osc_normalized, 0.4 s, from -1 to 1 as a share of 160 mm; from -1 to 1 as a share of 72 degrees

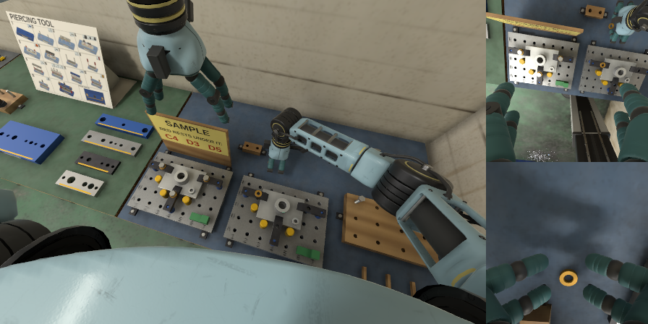R 492 -55 7, -1 0 -100, -100 3 1, 33, tips 19 -24 109, 19 24 109, -19 24 109, -19 -24 109. L 362 144 396, 0 0 -100, 0 -100 0, 112, tips 19 66 131, 19 -66 131, -19 -66 131, -19 66 131. Base. Camera 120 11 653, 48 7 -87, 15 -99 0

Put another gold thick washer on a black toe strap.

[0.001, 0.000, -0.011, 0.000, 0.000, 0.000, 0.43, 0.000, 0.000, 0.000, 0.000, 0.000, 0.000, 0.000, 0.000, 0.000, 0.000, 0.000, 0.000, -0.002, 0.001, 0.001, 0.000, 0.000, 0.000, -1.00, 0.000, 0.000, 0.000, 0.000, 0.000, 0.000, 0.000, 0.000, 0.000, 0.000, 0.000, 0.000, 0.000, 0.000, 0.000]
